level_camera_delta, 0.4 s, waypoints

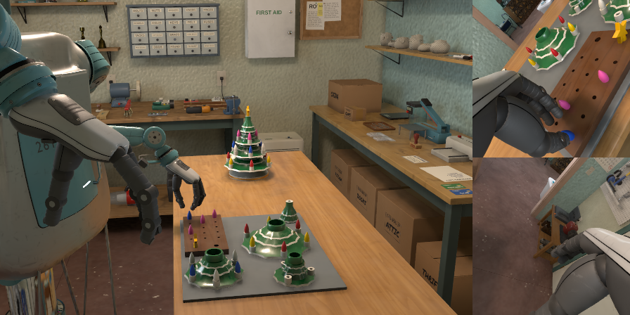R -147 207 487, 0 100 0, 96 0 -28, 96, tips 15 -12 123, 21 106 124, 4 106 125. L -154 547 1405, 0 100 -1, -97 0 25, 20, tips 15 -29 125, 24 -64 125, 7 -64 125. Base. Camera 619, 0 28 96, 100 2 0

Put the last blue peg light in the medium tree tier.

L500502506500493500501t500500500i500500500m500500500 B500500500
